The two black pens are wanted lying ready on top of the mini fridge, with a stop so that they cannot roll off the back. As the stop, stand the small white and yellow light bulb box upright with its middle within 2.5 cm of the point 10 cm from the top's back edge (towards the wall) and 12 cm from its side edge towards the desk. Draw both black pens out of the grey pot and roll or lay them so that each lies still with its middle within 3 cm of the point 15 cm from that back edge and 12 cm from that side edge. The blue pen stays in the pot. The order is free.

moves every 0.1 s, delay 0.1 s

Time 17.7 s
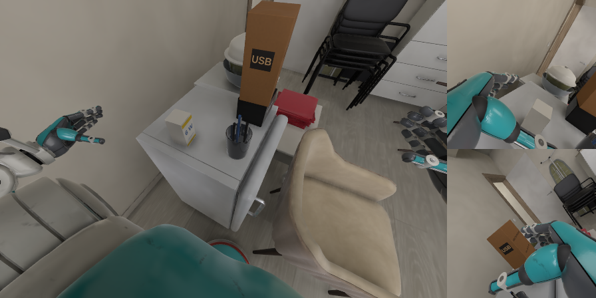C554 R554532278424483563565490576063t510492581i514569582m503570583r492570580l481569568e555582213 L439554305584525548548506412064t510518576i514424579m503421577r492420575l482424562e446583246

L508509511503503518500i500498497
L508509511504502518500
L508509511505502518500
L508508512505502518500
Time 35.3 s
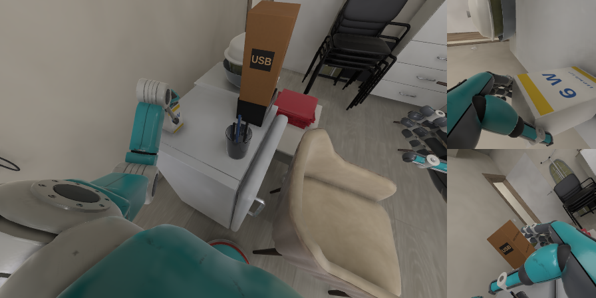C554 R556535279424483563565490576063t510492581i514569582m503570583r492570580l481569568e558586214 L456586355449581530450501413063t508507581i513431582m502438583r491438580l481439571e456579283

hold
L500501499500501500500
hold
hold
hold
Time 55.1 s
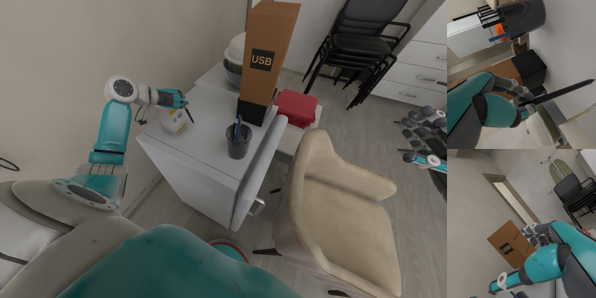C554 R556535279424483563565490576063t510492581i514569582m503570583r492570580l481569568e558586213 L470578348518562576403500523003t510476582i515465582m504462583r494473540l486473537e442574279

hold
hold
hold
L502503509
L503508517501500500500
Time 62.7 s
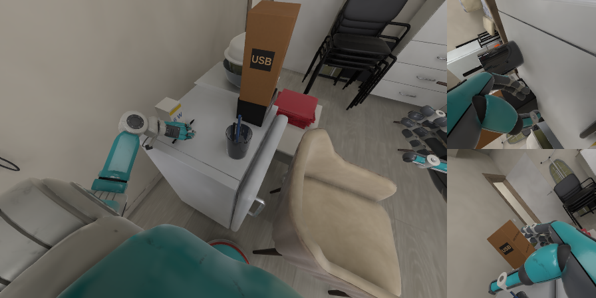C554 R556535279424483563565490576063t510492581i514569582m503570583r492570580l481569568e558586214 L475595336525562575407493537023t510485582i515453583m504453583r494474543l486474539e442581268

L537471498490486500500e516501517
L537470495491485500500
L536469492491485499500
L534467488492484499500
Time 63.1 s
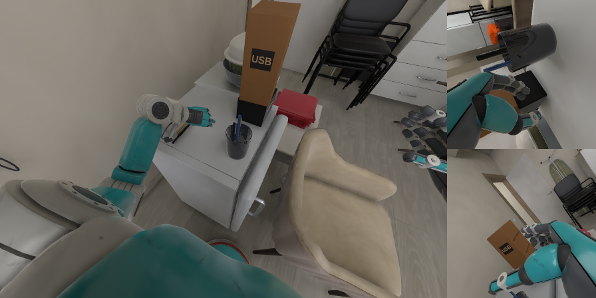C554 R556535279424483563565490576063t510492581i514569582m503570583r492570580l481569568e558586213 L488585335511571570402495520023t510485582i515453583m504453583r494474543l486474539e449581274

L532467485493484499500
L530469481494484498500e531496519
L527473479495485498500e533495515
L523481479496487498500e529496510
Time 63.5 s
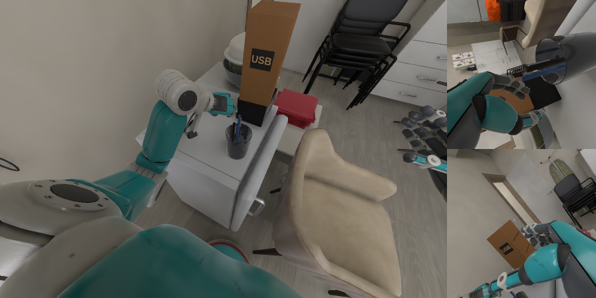C554 R556535279424483563565490576063t510492581i514569582m503570583r492570580l481569568e558586213 L503570328495578562400498494023t510485582i515453583m504453583r494474543l486474539e459580283

L519490481497489498500
L511496488
L503498496499498499500
L499500499
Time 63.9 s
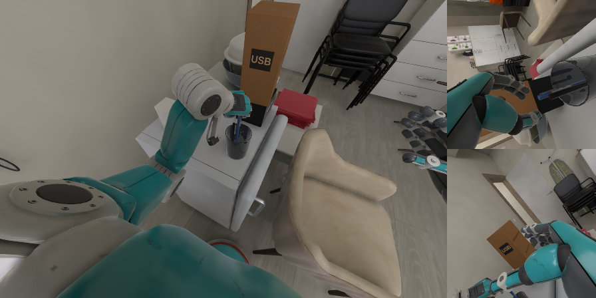C554 R554531278424483563565490575063t510492581i514569582m503570583r492570580l481569568e555582212 L508562321489581558402500482023t510485582i515453583m504453583r494474543l486474539e467574285

hold
hold
hold
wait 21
L499512500
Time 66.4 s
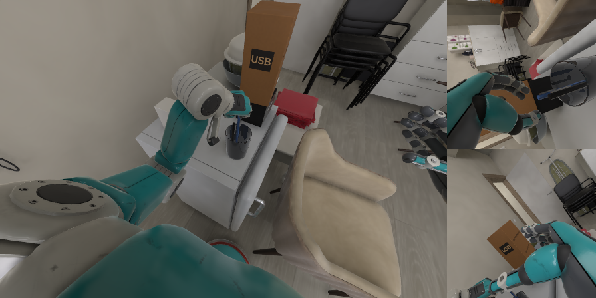C554 R556535279424483563565490576063t510492581i514569582m503570583r492570580l481569568e557586213 L509567322489581558402500481023t510485582i515453583m504453583r494474543l486474539e469579285

L499524500
L498527499
L499522499
L499512499
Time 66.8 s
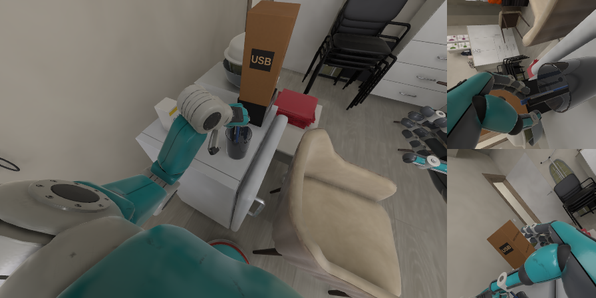C554 R556535279424483563565490576063t510492581i514569582m503570583r492570580l481569568e557586213 L509576322489581558402500481023t510485582i515453583m504453583r494474543l486474539e465582280

L500504499
hold
Lt500495500i500505500m500505500
L499499499
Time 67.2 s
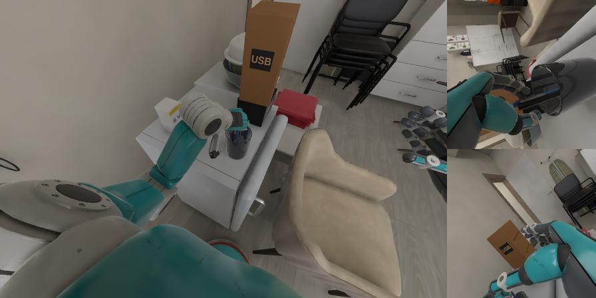C554 R556535279424483563565490576063t510492581i514569582m503570583r492570580l481569568e558586213 L509578322489581558402500481023t510485582i515453583m504453583r494474543l486474539e464584278

Lt500495500i500505500m500506500
Lt500496500i500505500m500506500
Lt500496500i500505500m500506500
Lt500496500i500505500m500506500
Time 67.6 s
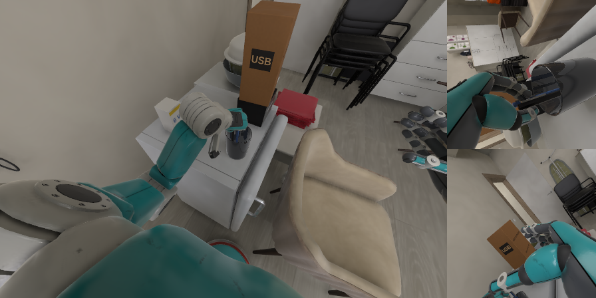C554 R556535279424483563565490576063t510492581i514569582m503570583r492570580l481569568e558586213 L509578322489581558402500481009t510479582i515459583m504460583r494474543l486474539e464583278

Lt500496500i500506500m500506500
Lt499500500i500506500m500501499
Lt500497499i500503499m500503498
Lt500493497i499501498m500504497r500500499l500500499
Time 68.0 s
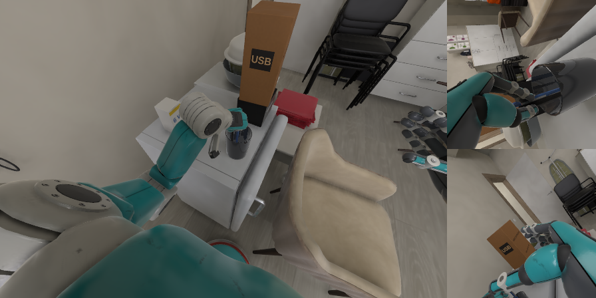C554 R556535279424483563565490576063t510492581i514569582m503570583r492570580l481569568e557586213 L509578322489581558402500481004t510478583i516466583m504463584r494474543l486474539e464583278

Lt500493498r500500498l501500498
Lt500493498i500501498m499505498
hold
Li500502500r500499499
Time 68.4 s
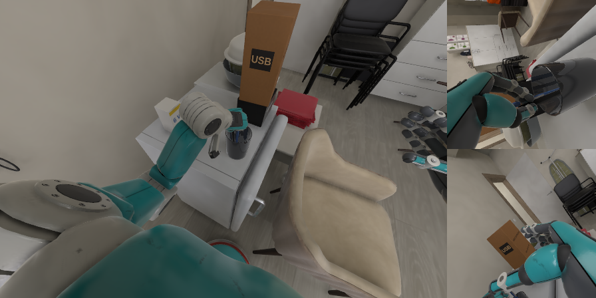C554 R556535279424483563565490576063t510492581i514569582m503570583r492570580l481569568e558586213 L509578322489581558402500481001t511476582i515466582m504463583r494474542l486474537e464583278

Lt499495499i500501500m500506498l500499499
hold
hold
L499500500
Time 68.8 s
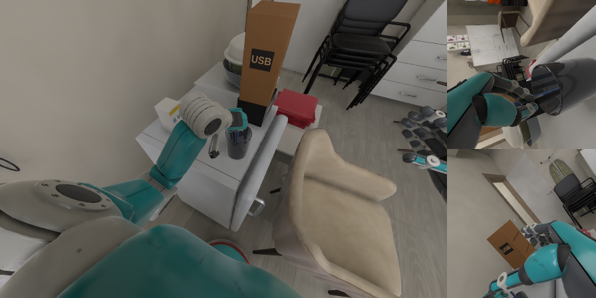C554 R556535279424483563565490576063t510492581i514569582m503570583r492570580l481569568e557586213 L509578322489581558402500481000t511476582i515467582m504464584r494473541l486473537e464583278

L498500500t497494498m500505498r500500499
hold
hold
hold
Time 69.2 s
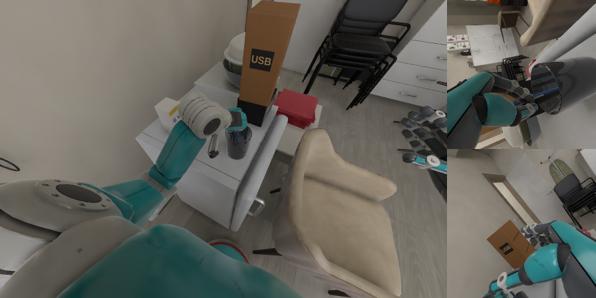C554 R556535279424483563565490576063t510492581i514569582m503570583r492570580l481569568e558586213 L509578323489581558402500481000t511476582i515467582m504464584r494473540l486473536e463583278

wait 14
Lt497495498
hold
hold
hold
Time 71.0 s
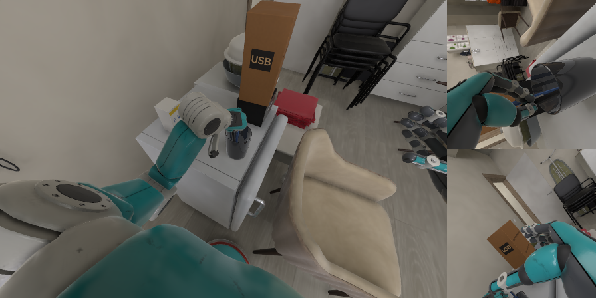C554 R556535279424483563565490576063t510492581i514569582m503570583r492570580l481569568e557586213 L509578323489581558402500481001t511476582i515467582m504464584r494473540l486473536e463583278

hold
hold
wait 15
Lm499506496
hold
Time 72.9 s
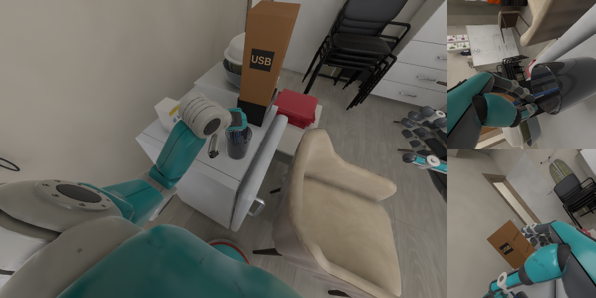C554 R556535279424483563565490576063t510492581i514569582m503570583r492570580l481569568e558586213 L509578323489581558402500481001t511476582i515467582m504464584r494473540l486473536e463583278

hold
hold
hold
hold
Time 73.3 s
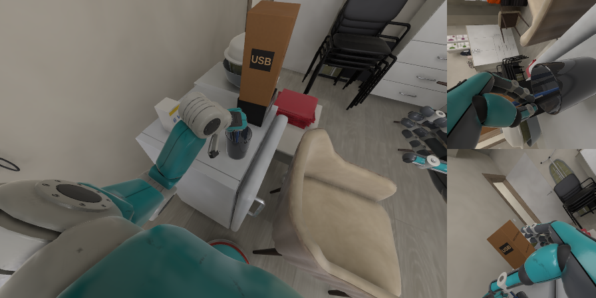C554 R556535279424483563565490576063t510492581i514569582m503570583r492570580l481569568e557586213 L509578323489581558402500481001t510476582i515467582m503464583r494473540l486473536e463583278

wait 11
Lm500505498
hold
hold
hold
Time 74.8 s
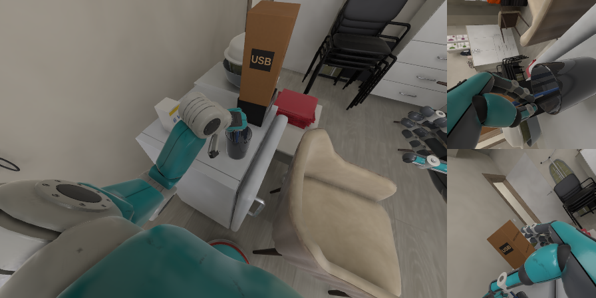C554 R556535279424483563565490576063t510492581i514569582m503570583r492570580l481569568e557586213 L509578323489581558402500481001t510476582i515467582m503464583r494473540l486473536e463583278

hold
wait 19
L500491499
L500483499
L499479499
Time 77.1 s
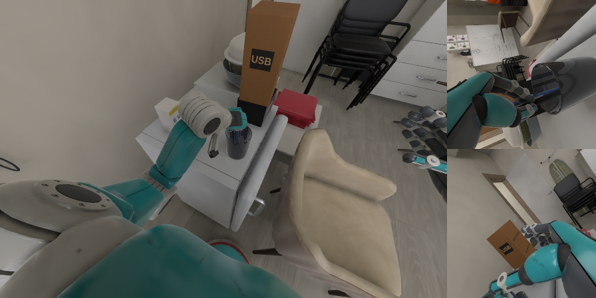C554 R556535279424483563565490576063t510492581i514569582m503570583r492570580l481569568e558586213 L509577323489581558402500481001t510476582i515467582m503464584r494473540l486473536e464583279

L499480499
L499487499
hold
hold
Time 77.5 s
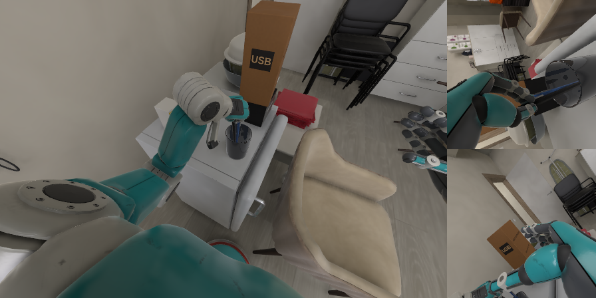C554 R556535279424483563565490576063t510492581i514569582m503570583r492570580l481569568e557586213 L509570323489581558402500481001t510476582i515467582m503464584r494473540l486473536e467580284

hold
L500499499
hold
L499496499
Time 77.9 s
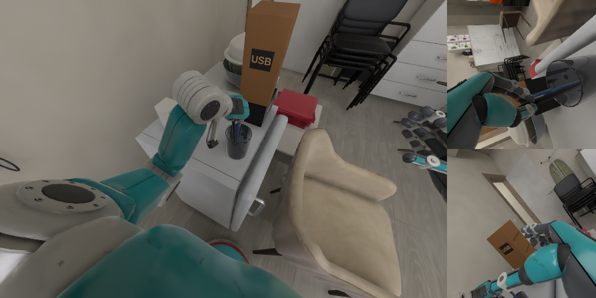C554 R556535279424483563565490576063t510492581i514569582m503570583r492570580l481569568e557586213 L509569323489581558402500481001t510476582i515467582m503464584r494473540l486473536e467580284

L499485499
L500473499e507483520
L500463499e503471530
L495461502501501501500e494465531
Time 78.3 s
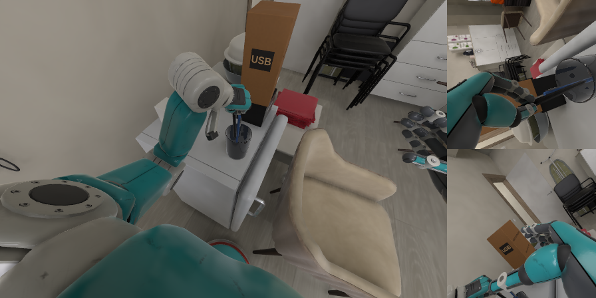C554 R556535279424483563565490576063t510492581i514569582m503570583r492570580l481569568e558586213 L509562323489581558402500482001t510476582i515467582m503464584r494473540l486473536e468576288

L483470509502504504500e480468523
L472484517502508506500e465476511
L466501522503510506500e455487498
L465514524504511505500e457497488
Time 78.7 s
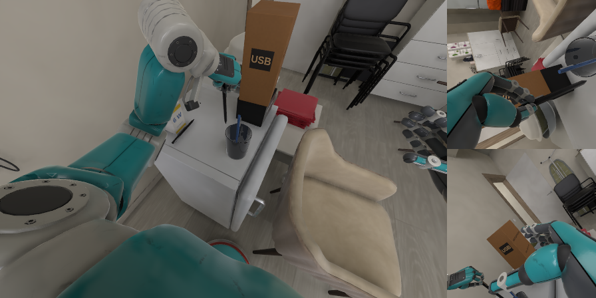C554 R554531277424483563565490575063t510492581i514569582m503570583r492570580l481569568e555581212 L499547327489579561401494490001t510476582i515467582m503464584r494473540l486473536e458559297

L467522523506512502500e465508480
L469526521507512500500e474513477
L469529520507511498500e480515476
L470529518508510495500
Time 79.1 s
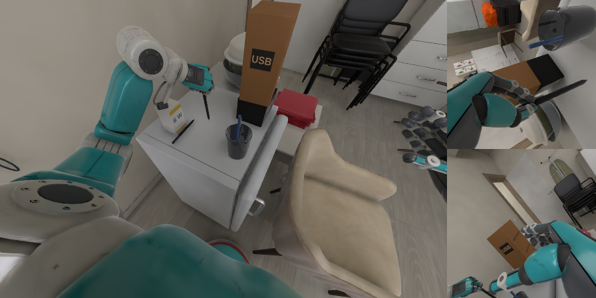C554 R556535279424483563564490576063t510492581i514569582m503570583r492570580l481569568e558586213 L488561338498573568400492506001t510476582i515467582m503464584r494473540l486473536e445566290

L470529516508510494500
L471527513508509495500
L476524510507507496500
L483519507506505497500
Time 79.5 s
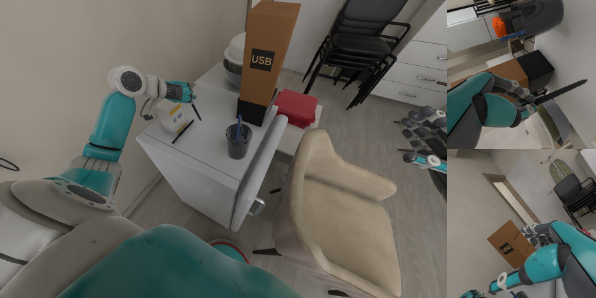C554 R556535279424483563564490576063t510492581i514569582m503570583r492570580l481569568e558586213 L476573345514565575402499519001t510476582i515467582m503463584r494473540l486473536e440571281

L492510503
L498502500501501500500
hold
hold
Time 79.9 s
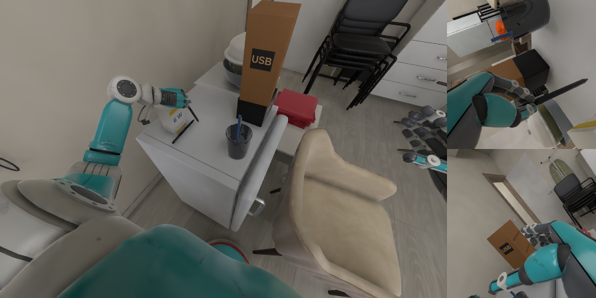C554 R556535279424483563565490576063t510492581i514569582m503570583r492570580l481569568e558586213 L472577347518561577403500523001t510476582i515467582m503463584r494473540l486473536e440573279

hold
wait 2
L501499498
hold
hold
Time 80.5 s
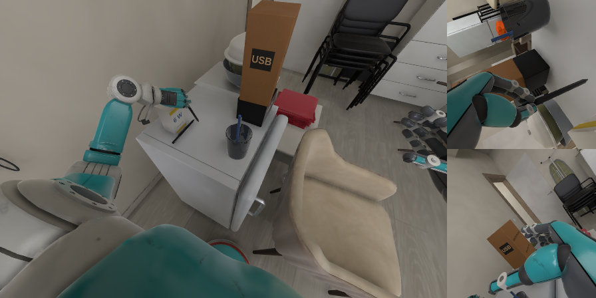C554 R556535279424483563565490576063t510492581i514569582m503570583r492570580l481569568e558586213 L473577347518561577403500523001t510476582i515467582m503463584r494473540l486473536e440573279

hold
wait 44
L497507506
L493516511
L489519498502500500500
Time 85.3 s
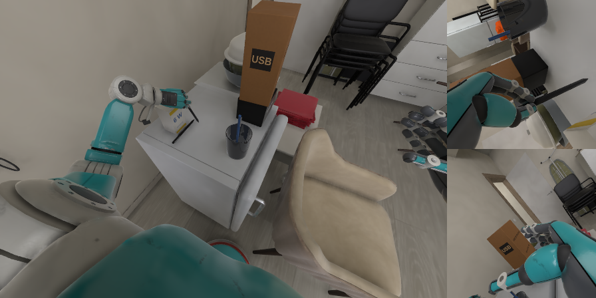C554 R556535279424483563565490576063t510492581i514569582m503570583r492570580l481569568e558586213 L472578348518562577403500523001t510476582i515467582m503463584r494473540l486473536e440573280

L485519481504501500500
L484522473506504501500
L485526474506507502500
L488528477506511504500
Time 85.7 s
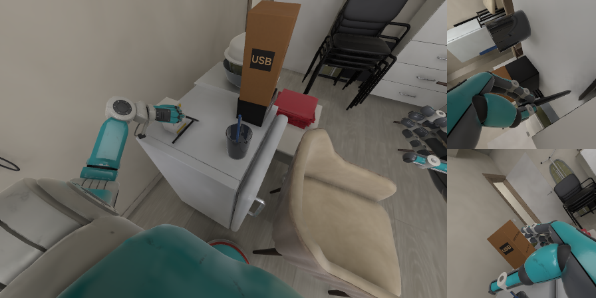C554 R556535279424483563565490576063t510492581i514569582m503570583r492570580l481569568e558586214 L466588343521557580404498527001t510476582i515467582m503464583r494473540l486473536e439577272

L490530480507513506500
L493531485507513506500
L495530489506511504500
L497525492505506502500
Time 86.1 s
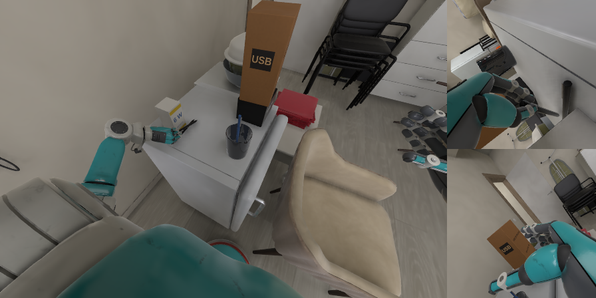C554 R556535279424483563564490576063t510492581i514569582m503570583r492570580l481569568e558586214 L462601335532551580410488543001t510477582i515467582m503464583r494473540l486473536e439579265

L498519495
L499510497501501500500
hold
hold
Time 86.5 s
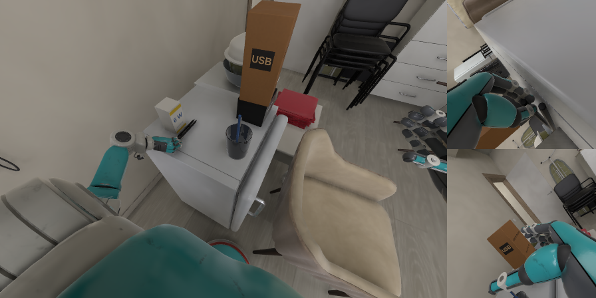C554 R556535279424483563565490576063t510492581i514569582m503570583r492570580l481569568e558586214 L461608334535548581412486546001t510477582i515467582m503464583r494473540l486473536e440581265

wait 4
Lm500504498
Lt499498499m500502499
Lt500501500i500499500m500499500
Lt500503500i500497500m500497500
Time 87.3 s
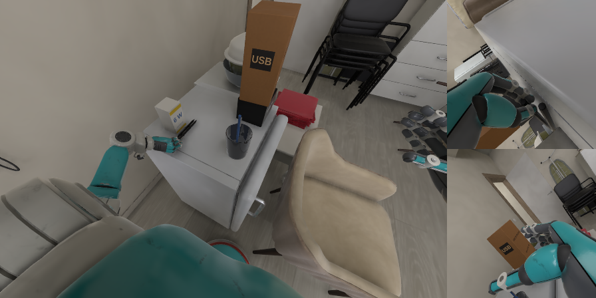C554 R556535279424483563565490576063t510492581i514569582m503570583r492570580l481569568e558586213 L461608334535548581412486546001t510477582i515467582m503464583r494473540l486473536e440581265

Lt500504500i500495500m500495500
Lt500505500i500493501m500494500r500500501l500500501
Lt500502500i500494501l500501502
Li500495501r500500502
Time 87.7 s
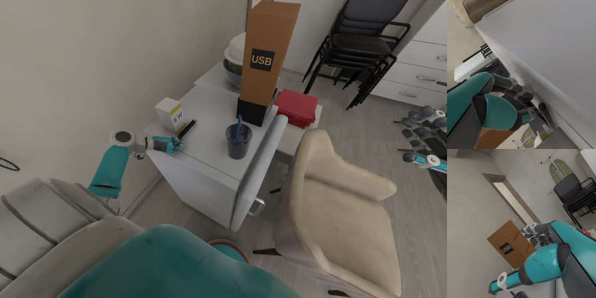C554 R556535279424483563565490576063t510492581i514569582m503570583r492570580l481569568e558586213 L461608334535548581412486546011t510481582i515463582m503459583r494473540l486473536e440581265

L501499499l500501502
L505489495500499501500t500499500m501500499l500500501
L511476491499498502500t500502500i500496500m501498499r500500501l500500501
L515464488497495503500t500513500i500486500m500488500
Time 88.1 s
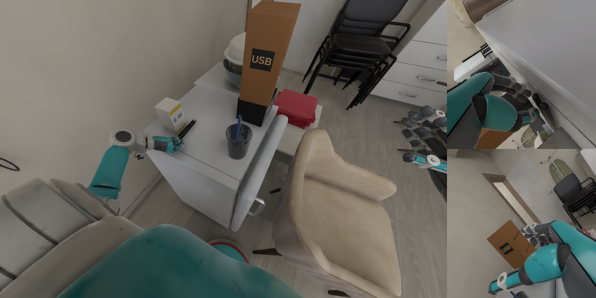C554 R556535279424483563565490576063t510492581i514569582m503570583r492570580l481569568e558586213 L462606333534548581412486546015t510482582i515458583m504457583r494473542l486474539e440581264

L517456488496493504500m500488500r500500501
L517453490495493505500i500491500e491493503
L516454493495493505500e492491512
L512459495496493505500t500501500e493489517
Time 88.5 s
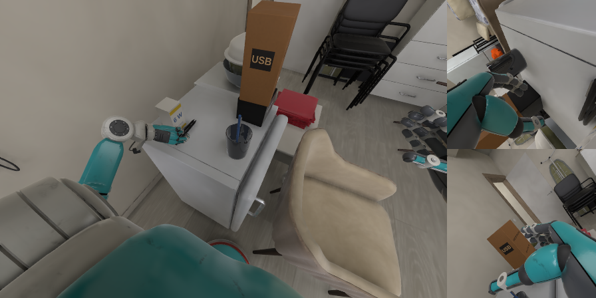C554 R556535279424483563565490576063t510492581i514569582m503570583r492570580l481569568e558586214 L469589329524555580410482539038t510493582i515445583m504445583r494473543l486474539e436579261

L509466496496494504500
L506479497
hold
hold
